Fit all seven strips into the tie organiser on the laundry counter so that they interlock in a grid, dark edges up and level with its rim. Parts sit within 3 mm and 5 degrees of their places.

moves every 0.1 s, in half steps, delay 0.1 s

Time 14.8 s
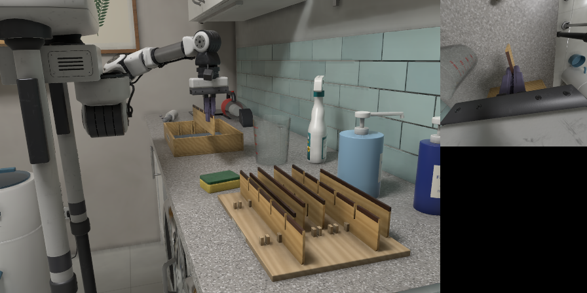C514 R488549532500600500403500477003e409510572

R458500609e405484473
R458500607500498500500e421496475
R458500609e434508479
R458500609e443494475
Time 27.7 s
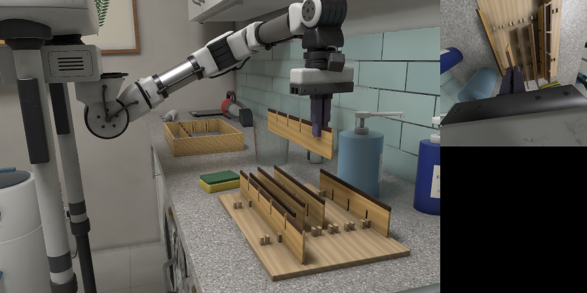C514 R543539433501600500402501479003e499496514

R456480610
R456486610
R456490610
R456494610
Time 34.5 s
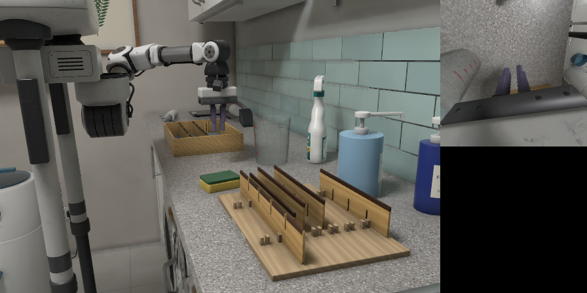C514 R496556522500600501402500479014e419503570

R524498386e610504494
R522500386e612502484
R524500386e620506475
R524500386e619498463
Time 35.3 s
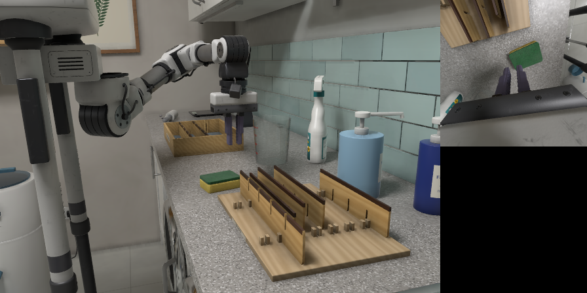C514 R506556473499600501402499479014e471503555

R524500386498500498500e604514418
R524502386
R524502386
R524500386
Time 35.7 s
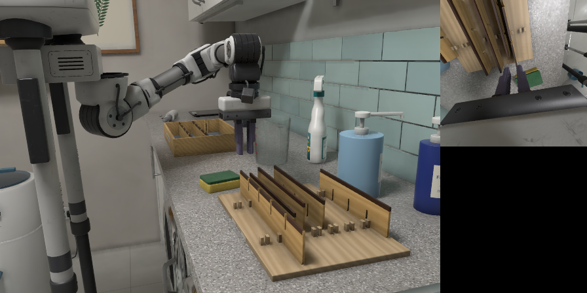C514 R510556453500600500402500479014e486504542

R522500386e569510396
R524504386e568528395
R524506388e556522394
R524506388e542508391
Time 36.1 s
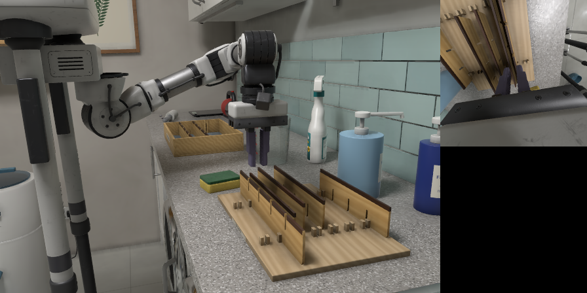C514 R515556429499600500402500479014e500505521

R522506388
R524508388
R526510391
R522508398
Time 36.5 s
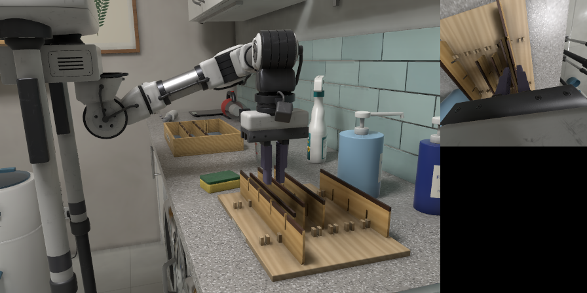C514 R519558407499600500402499479014e508507499

R517506418
R514506441
R510504465
R507502483
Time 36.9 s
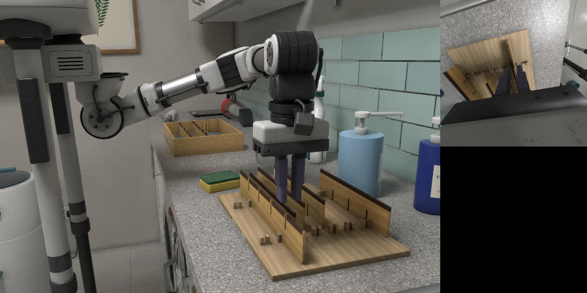C514 R522559391499600500402499479014e509508481

hold
R502500498
R500500500
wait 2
R500510500
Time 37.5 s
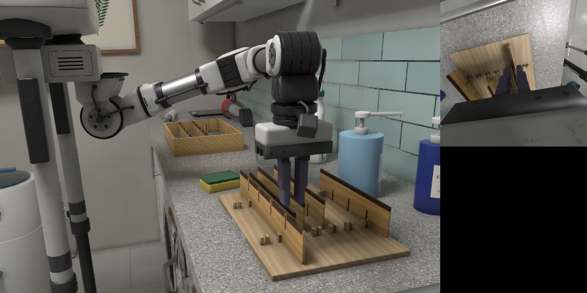C514 R523559390500600500402500479014e509509479

R502522500
R502538498500502500500
R502548498
R500548498
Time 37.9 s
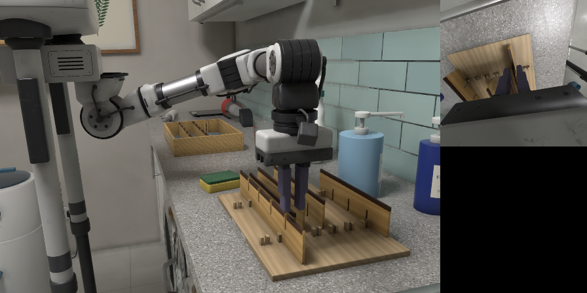C514 R523563390500600500402500479014e509510479

R502540500
R500528500
R500520502
hold
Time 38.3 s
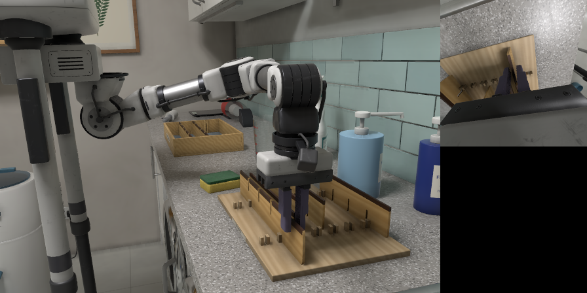C514 R523572389500600500402500479014e511515479

hold
hold
R500500498500500500486
hold
hold
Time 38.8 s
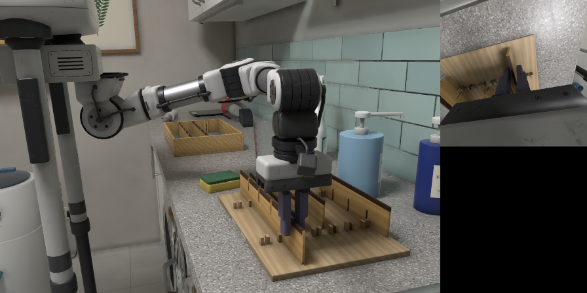C514 R523573389500600500402500479014e511515479

hold
hold
hold
hold
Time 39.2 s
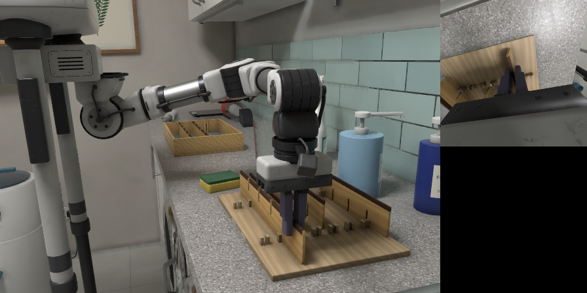C514 R523573389500600500402500479004e511515479

hold
R500494500
R500486500
R500468500
R500446502
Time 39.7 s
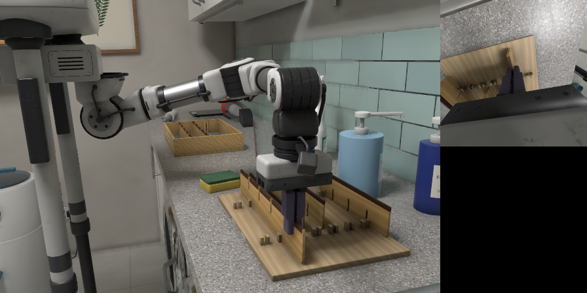C514 R523571389500600499402500479003e510514479

R500430502
R500422500
R500432498
R500452500
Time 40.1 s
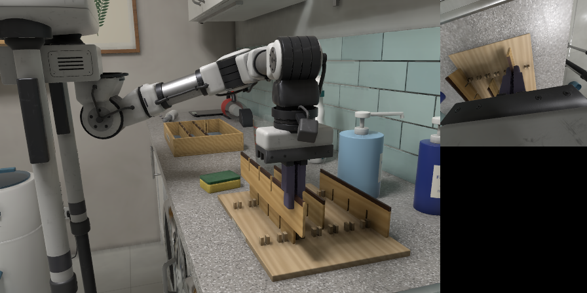C514 R523559390500600500402500479003e509509479

R500474500
hold
hold
hold
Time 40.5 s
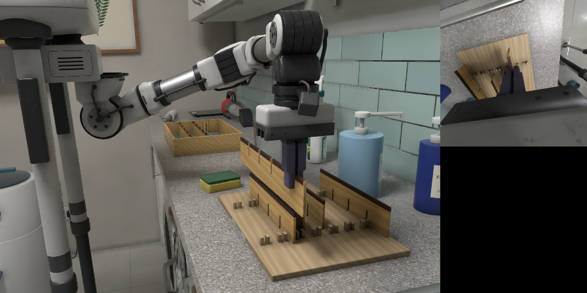C514 R523552389500600500402500480003e508505478

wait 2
R499500518
R496498540
R492498574
R486498597
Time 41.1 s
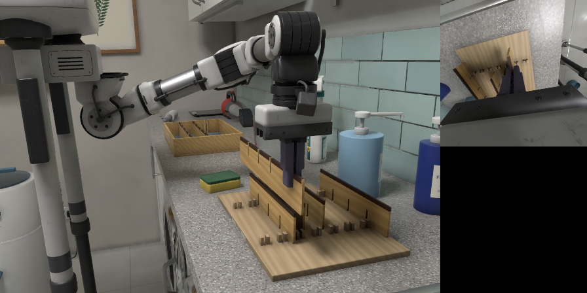C514 R523552393500600500402500479003e508505482

R485498615
R485496619
R485498621
R485498621
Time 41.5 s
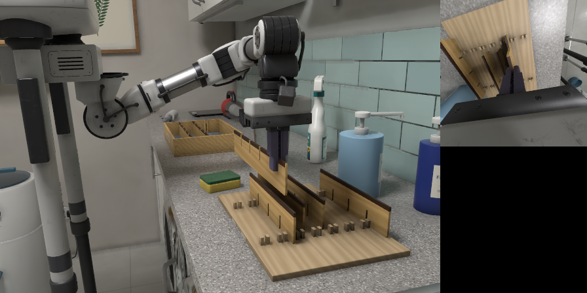C514 R520552417501600499402501479003e504504509

R485498621
R485498621e454514608
R483500621e449520605
R485500621
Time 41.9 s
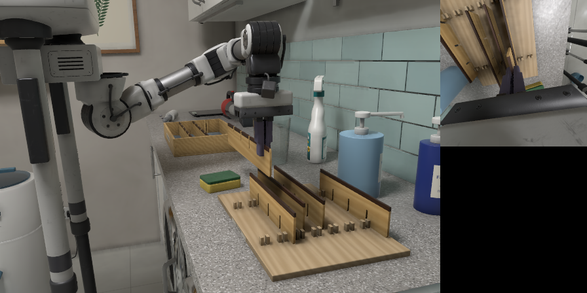C514 R517552438501600499402501480003e498505526

R485500621
R485500621
R485500621
R485500621e406510582
